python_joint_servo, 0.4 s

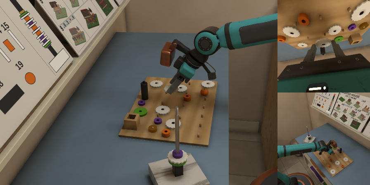R joints 12 -17 125 9 38 -16, 587 -93 909, 57 -2 -82, 3 100 -1, 52. Camera 423 1002 1564, 22 -83 -52, -97 -22 -7
arm.servo_j([0.216, -0.293, 2.182, 0.163, 0.657, -0.287])
arm.gripper.move(0.052)

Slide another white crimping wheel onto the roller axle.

arm.servo_j([-0.002, -0.362, 2.106, -0.007, 0.784, 0.014])
arm.gripper.move(0.042)
